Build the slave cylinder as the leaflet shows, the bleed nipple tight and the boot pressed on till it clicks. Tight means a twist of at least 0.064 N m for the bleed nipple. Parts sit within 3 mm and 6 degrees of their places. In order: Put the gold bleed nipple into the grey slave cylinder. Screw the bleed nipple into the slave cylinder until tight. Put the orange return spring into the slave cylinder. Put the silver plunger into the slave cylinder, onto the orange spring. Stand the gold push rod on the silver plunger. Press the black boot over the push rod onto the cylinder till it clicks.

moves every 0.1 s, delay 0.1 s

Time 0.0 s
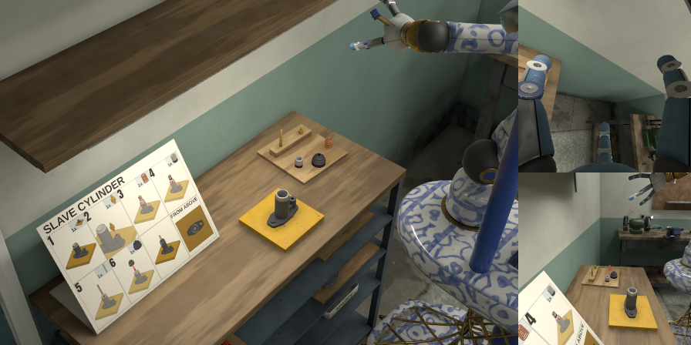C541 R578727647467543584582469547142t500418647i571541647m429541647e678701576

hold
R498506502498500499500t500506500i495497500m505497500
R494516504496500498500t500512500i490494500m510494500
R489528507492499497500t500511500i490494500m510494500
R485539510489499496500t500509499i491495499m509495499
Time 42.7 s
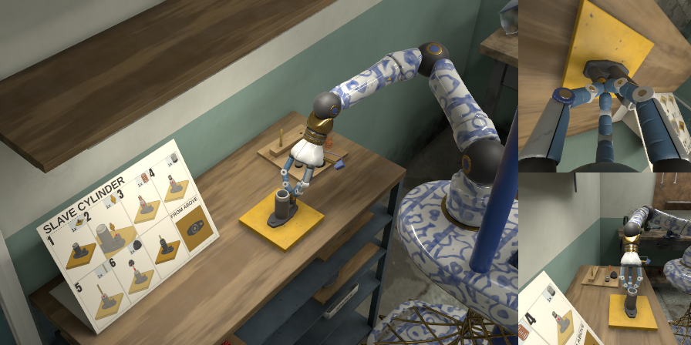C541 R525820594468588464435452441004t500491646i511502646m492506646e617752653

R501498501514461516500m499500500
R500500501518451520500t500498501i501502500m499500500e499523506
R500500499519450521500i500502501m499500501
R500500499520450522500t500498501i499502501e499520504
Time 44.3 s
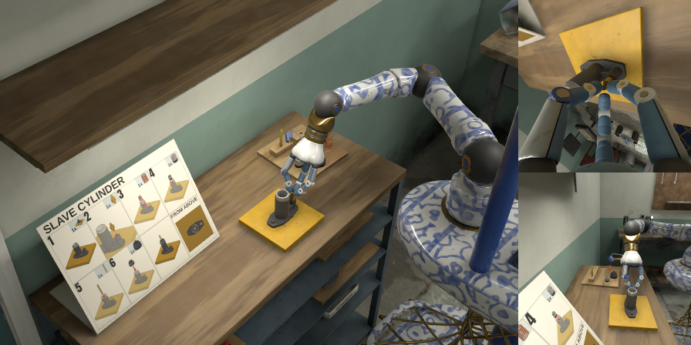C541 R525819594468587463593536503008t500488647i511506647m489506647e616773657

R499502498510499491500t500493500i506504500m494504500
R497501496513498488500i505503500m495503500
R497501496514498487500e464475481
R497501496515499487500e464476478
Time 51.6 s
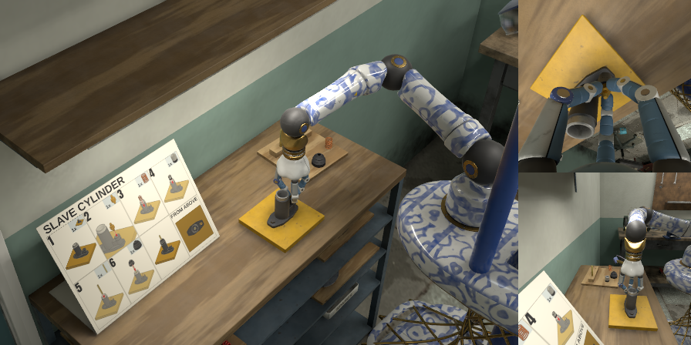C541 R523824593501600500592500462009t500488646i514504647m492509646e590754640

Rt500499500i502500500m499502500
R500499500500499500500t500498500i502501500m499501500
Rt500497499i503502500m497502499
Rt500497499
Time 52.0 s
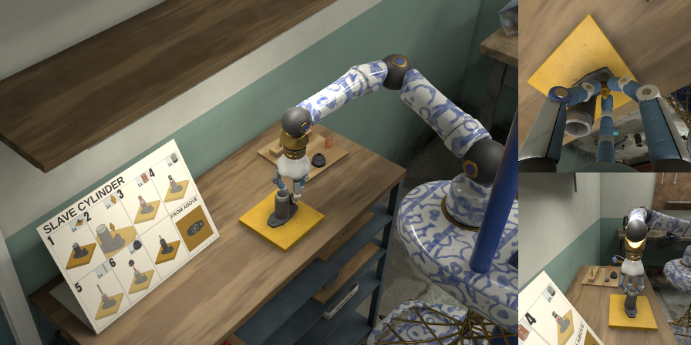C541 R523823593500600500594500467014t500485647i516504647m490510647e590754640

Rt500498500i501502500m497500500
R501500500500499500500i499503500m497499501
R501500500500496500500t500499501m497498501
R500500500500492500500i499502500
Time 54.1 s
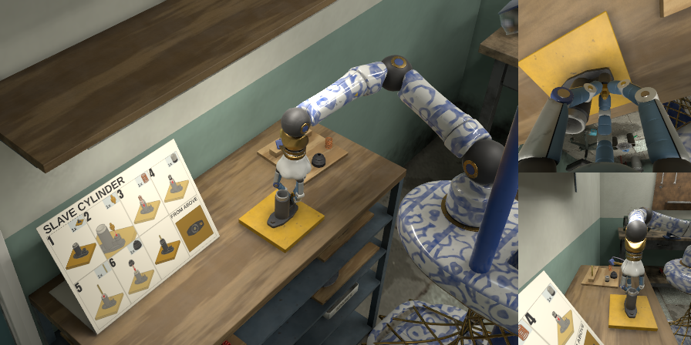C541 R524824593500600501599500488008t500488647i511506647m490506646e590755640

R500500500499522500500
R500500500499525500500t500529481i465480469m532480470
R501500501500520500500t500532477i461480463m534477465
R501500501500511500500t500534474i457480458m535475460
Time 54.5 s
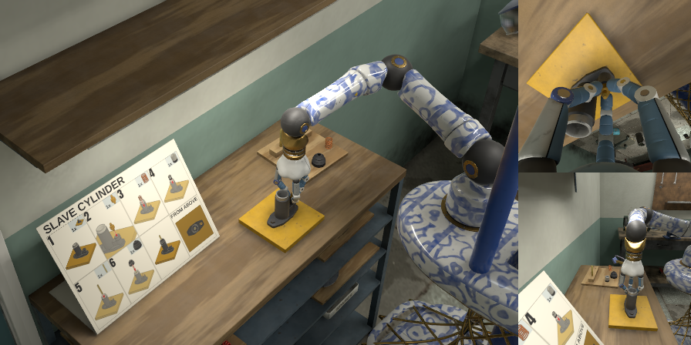C541 R523824593501600500591500459009t500488647i514503647m493508646e590753640

Ri457481459m534474461
Ri456482459m534473461
hold
R501499501500496501500t500519489i474489483m520484483
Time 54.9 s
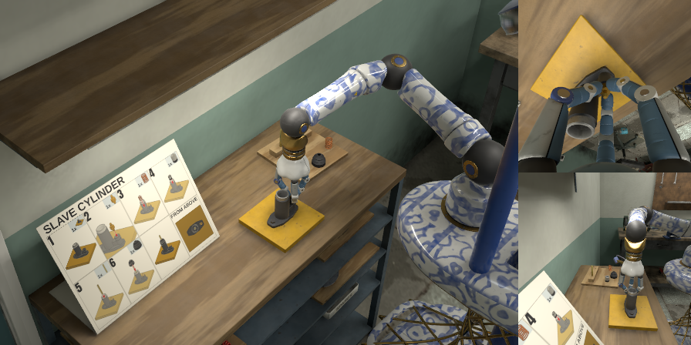C541 R523824593501600500590499456009t500488646i514503647m493509646e590753639

R501499501500490501500t500500501i499500500m501500500
R501498501500489501500t500499500i501500500m499501500
R501498501500493501500t500498500i502500500m499501500
Rt500499499i502500500m499501500
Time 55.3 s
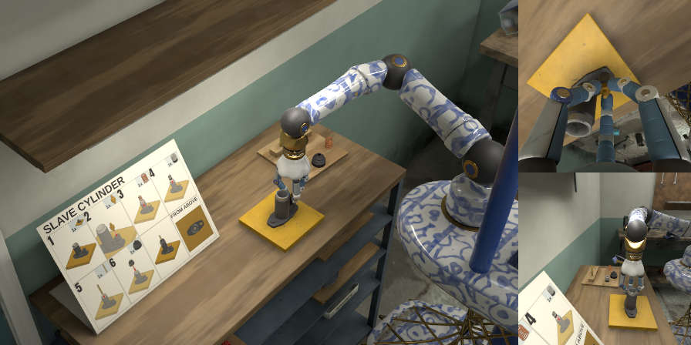C541 R524823593500600500594500467013t500486647i515504647m491510647e590753640

Rt500498499i502501499m498501499
Rt500496499i502503499m494502499
Ri501504500m494500500
Rt500498500
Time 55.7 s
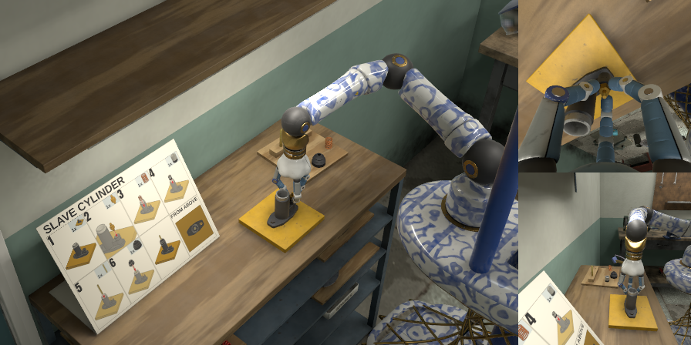C541 R524823593500600500594500467018t500483646i517506646m487511646e591753640

R500500500500496500500i499502500
R500501500500490500500m499499500e500506502
R500501500500486500500
R500501500500485500500
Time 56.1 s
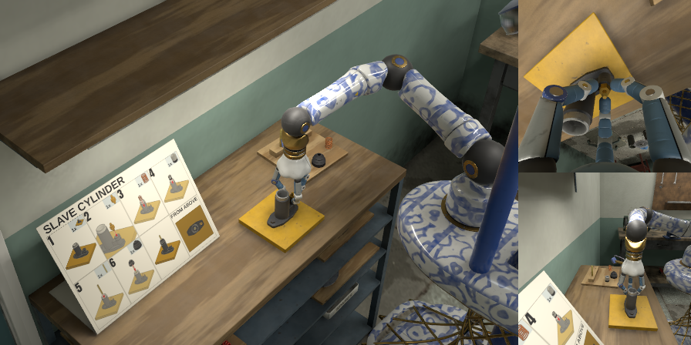C541 R524824593500600500597500476021t500481646i516509646m484510646e590754640

R500501500500488500500
hold
hold
hold
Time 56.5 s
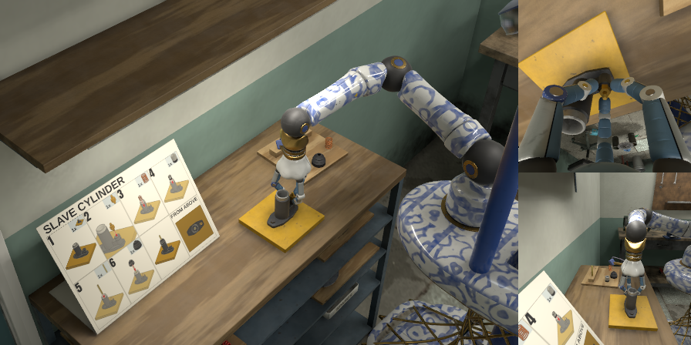C541 R524824593500600500599500489021t500481646i516509646m484509646e590755640

Rt500505500i496498500m504498500
hold
Rt500505500i496498500m504498500
Rt500505500i496498500m504497500
Rt500499500i495498500m504497500
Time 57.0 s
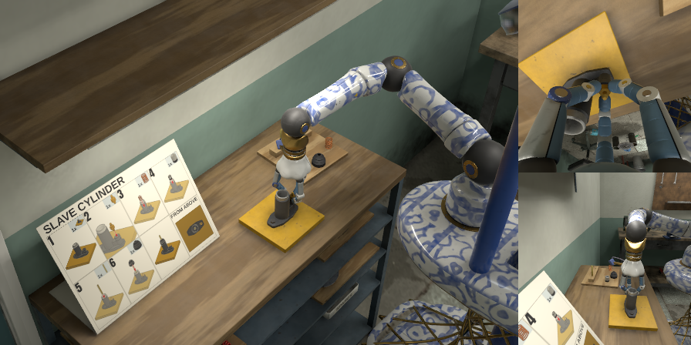C541 R524824593500600500599500489012t500486647i513507647m488507647e590755640

Rt500502499i498499499m501499499
Rt500515492i482490488m517490489
Rt500528483i468482473m531482474
Rt500534474i461478460m538478460
Rt500533475
R500499499499505500500
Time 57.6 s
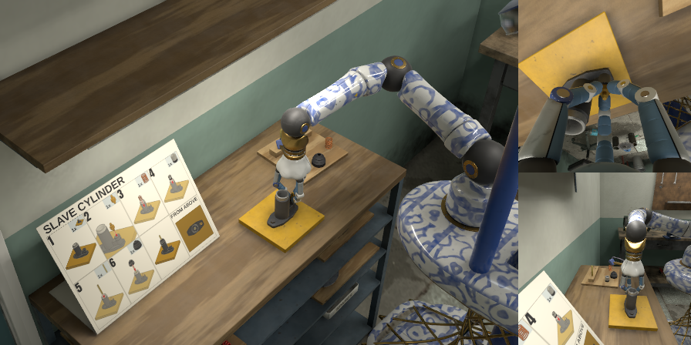C541 R524824593501600501599499489008t500489646i511506646m489506646e590755640

R500499499499514501500m538478461
R500499500500522501500
R500499500500525500500e501497500
R500500500500520500500
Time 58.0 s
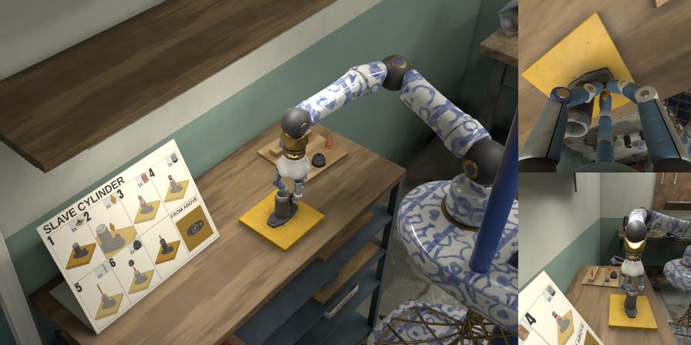C541 R524824593501600500596500472008t500489646i512505646m491507646e590754640

hold
Rt500532476i458482460m534474461
hold
Ri457483460
R501499501499497502500t500518490i475489484m520485484
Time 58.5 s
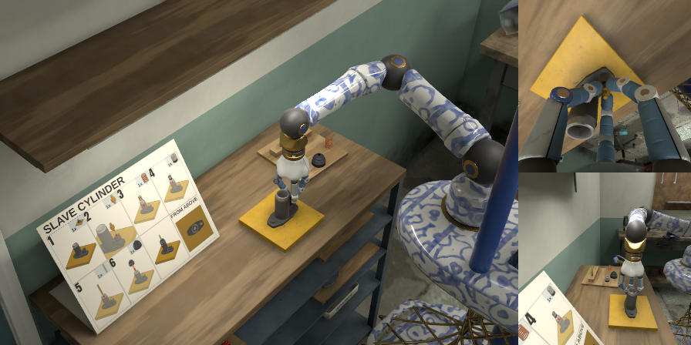C541 R523824593501600501590499456009t500489646i514503646m492509646e590753639

R501498501499491502500t500501500i499500500m501500500
R501498501499489501500t500499500i501500500m499501500
R501499501500493501500t500499500i502500500m499501500
Rt500499499i502500499m498501499
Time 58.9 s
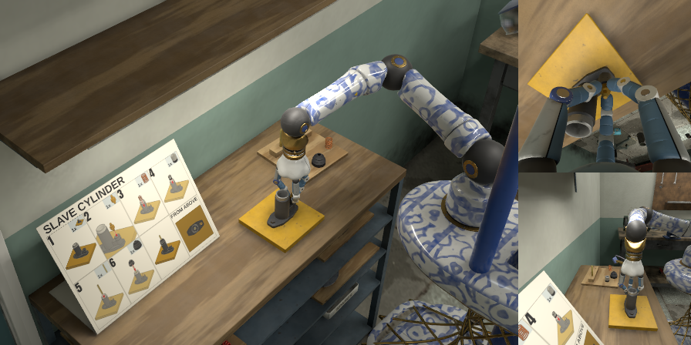C541 R523824593501600500594499466012t500486647i515504647m491510647e590754640

Rt500498499i502501499m498501499
R500499500t500497499i503502500m497502499
Rm498501500
Ri501502500m497500500
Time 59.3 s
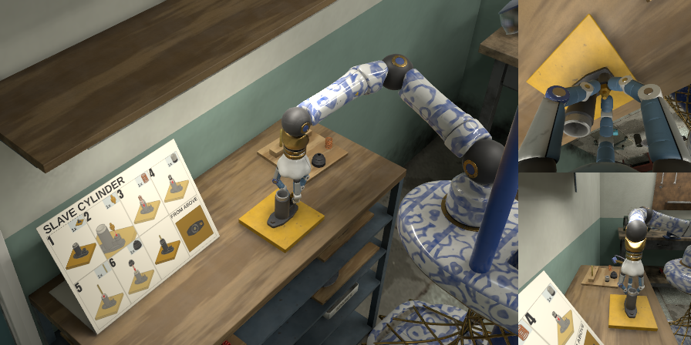C541 R524824593500600500594500467017t500484646i517505646m489511646e591754640

R500500500500496500500t500499501i499503500m497499501
R500500500500490500500t500499501
R501500500500485500500m498499501
R501501499500484500500i499501500
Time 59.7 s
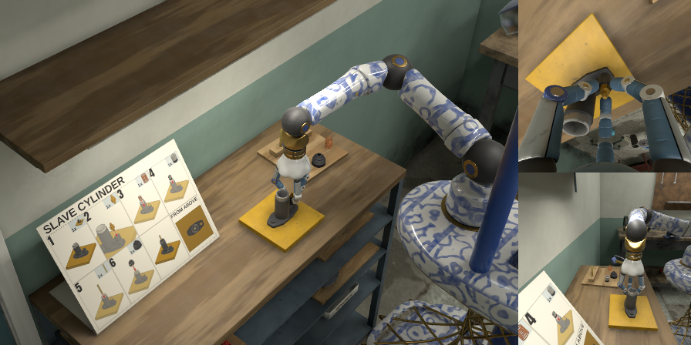C541 R523823593500600500597500476020t500482647i517508646m485510646e591754640

R500501499500488500500i499501500
R500500500e499505501
hold
hold
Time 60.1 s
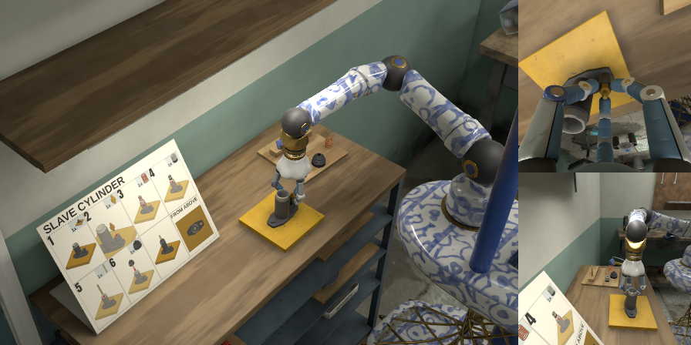C541 R524824593500600500599500489020t500482647i516509646m484510647e590756641

Rt500505500i496498500m504497500
hold
Rt500505500i496498500m504497500
Rt500501500i496498500m505497500
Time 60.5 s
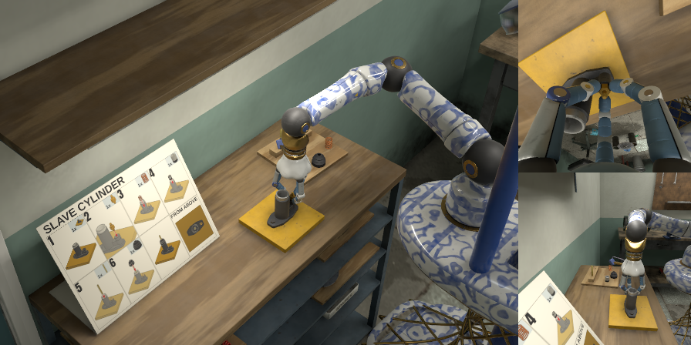C541 R524824593500600500599500489013t500486647i513507647m487507647e590756641

Ri498499500m505497500
Rt500507497i492496496m508495496
Rt500521488i476486483m523487482
Rt500527482i469482474m530483473
R500500500500505500500t500526484
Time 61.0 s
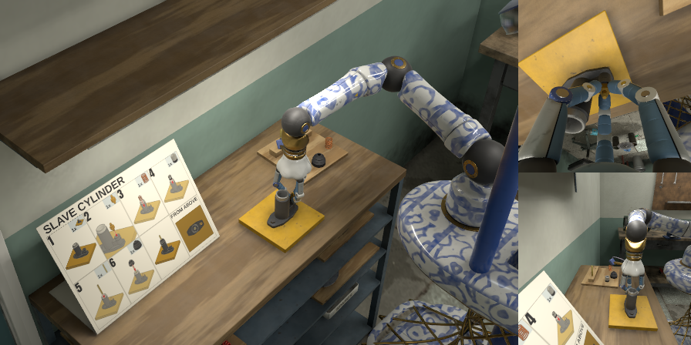C541 R524824593500600500599500489008t500488646i511507646m490506646e590756641

R500499500500514500500t500525484m529483475
R500499500500522500500
R500499500500524500500t500526483i467482472m530481473
R500499500500519500500t500529480i463482467m532478468
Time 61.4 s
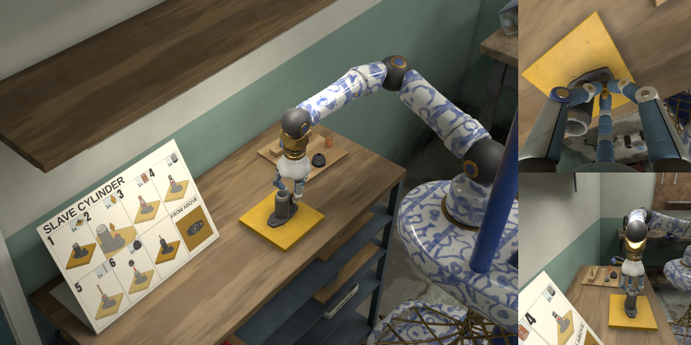C541 R524824593500600500595500468008t500488646i513505646m492507646e590753640

R500499501500510500500t500532477i460482462m534476463
Rt500533475i458482459m534474461
Ri457482459
Ri457483460
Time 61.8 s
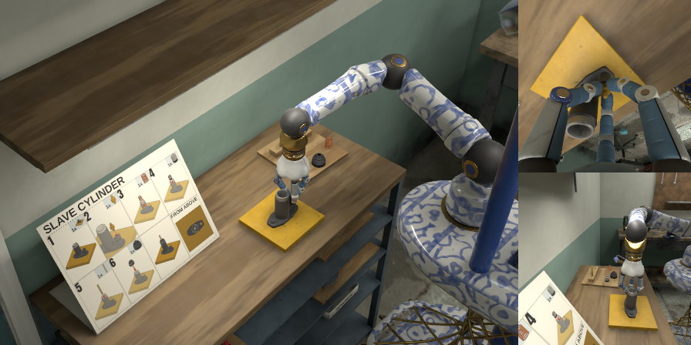C541 R523824593501600500590499456009t500488646i514503647m493508646e590753639

R501499501500497501500t500518490i475489484m520484484
R501498501500490501500t500500501i500499500m501500500e503505504
R501498501499489501500t500499500i501500500m499501500
R501498501499493501500t500499500i502500500m499501500
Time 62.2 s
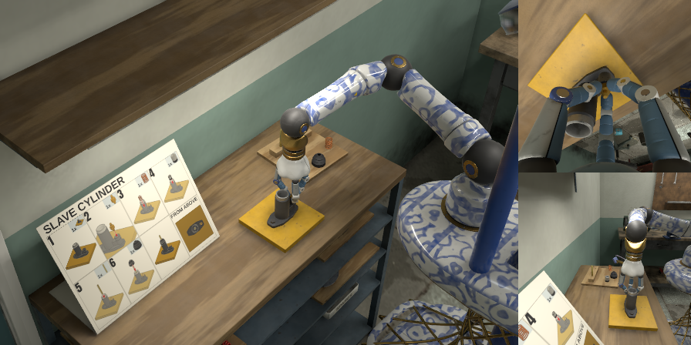C541 R523823593501600500594499465012t500486647i515505647m492509647e590754640

Rt500499499i502500499m499501499
Rt500498499i502501500m498501499
Rt500497499i503502500m497502499
hold
